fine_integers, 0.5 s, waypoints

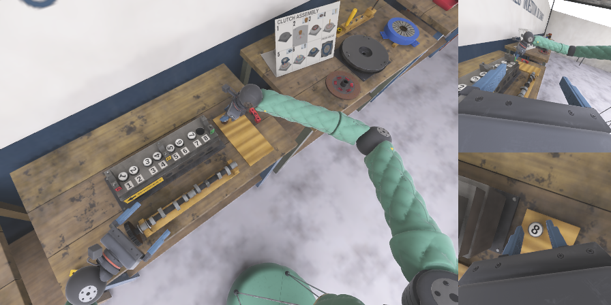R 918 -276 69, 37 24 -90, 54 -84 0, 47. L 653 197 275, 24 -97 -7, -97 -25 3, 110. Base. Camera 481 118 983, 28 -30 -91, -59 -80 8
91826,-27580,6928,-28251,-8243,-6581,4669,65289,19747,27479,14573,-11026,13301,11000,0,0,0

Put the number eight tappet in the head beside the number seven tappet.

91784,-27514,4559,-28261,-8251,-6543,4669,65298,19754,27474,14570,-11024,13304,11000,1,1,-1
